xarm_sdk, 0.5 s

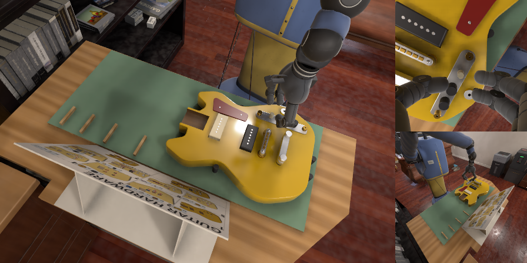R 609 212 93, -3 -6 -100, -79 -61 6, 36, tips 0 -30 159, 15 28 160, -15 27 159. Base. Camera 1154 244 716, -47 -24 -85, -56 82 8
arm.set_servo_cartesian([609.2, 211.7, 93.0, 176.8, -1.7, -52.4])
arm.set_gripper_position(199)
arm.move_thumb(0.0, -30.4, 159.3)
arm.move_index(15.2, 28.4, 159.7)
arm.move_middle(-15.2, 27.4, 159.5)
base.move(0.0, 0.0, 0.0)

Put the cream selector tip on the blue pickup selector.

arm.set_servo_cartesian([609.5, 210.6, 170.4, 179.7, 0.1, -52.5])
arm.set_gripper_position(200)
arm.move_thumb(0.0, -29.8, 158.3)
arm.move_index(15.2, 28.6, 159.6)
arm.move_middle(-15.2, 28.1, 160.1)
